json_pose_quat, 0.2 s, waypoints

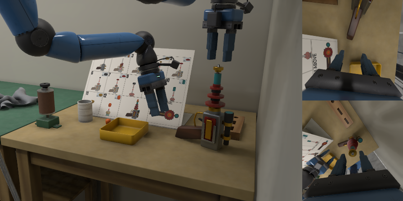R 648 1 274, 0 0 -100, 15 -99 0, 42. L 563 159 85, 14 -29 -95, -88 -47 2, 52. Base. Camera 90 -549 356, 51 82 -27, 85 -52 2
{"right": {"position": [0.648, 0.001, 0.274], "rotation": [0.001, 0.997, 0.075, 0.000], "gripper": 0.042}, "left": {"position": [0.563, 0.159, 0.085], "rotation": [0.092, 0.847, -0.505, 0.135], "gripper": 0.052}, "base": [0.000, 0.000, 0.000]}

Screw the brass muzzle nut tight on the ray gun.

{"right": {"position": [0.648, 0.000, 0.274], "rotation": [0.000, 0.997, 0.075, 0.001]}, "left": {"position": [0.596, 0.127, 0.084], "rotation": [0.098, 0.816, -0.553, 0.139]}}
